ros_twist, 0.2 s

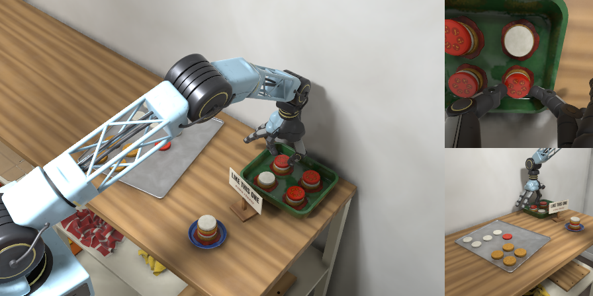R 927 42 923, 0 1 -100, -16 99 1, 42, tips 0 -34 176, 30 122 159, 0 32 178, -30 122 159. Base. Camera -40 -786 2195, 46 54 -70, 76 -64 1

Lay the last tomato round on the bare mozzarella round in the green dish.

twist: {linear: {x: -0.002, y: 0.004, z: 0.007}, angular: {x: 0.00, y: 0.00, z: 0.00}}
gripper: {position: 0.044}
thumb: {thumb_x: 0.000, thumb_y: 0.000, thumb_z: 0.000}
index: {index_x: 0.000, index_y: 0.000, index_z: 0.000}
middle: {middle_x: 0.000, middle_y: 0.000, middle_z: 0.000}
ring: {ring_x: 0.000, ring_y: 0.000, ring_z: 0.000}
cmd_vel: {linear: {x: 0.000, y: 0.000}, angular: {z: 0.00}}
